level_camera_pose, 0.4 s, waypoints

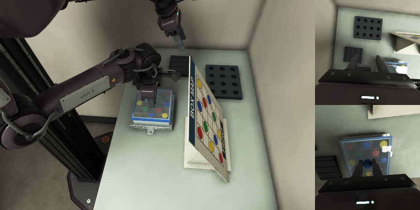R -52 633 485, 1 100 1, -10 1 -99, 26. L 62 500 646, 39 92 -4, -11 0 -99, 50. Base. Camera 708, -4 80 59, 100 5 0
R487658371501600501490501401026 L516625412539592496489500401050 B500500500

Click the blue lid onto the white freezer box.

R487658371500600500490500401017 L516625412538592496489500401050
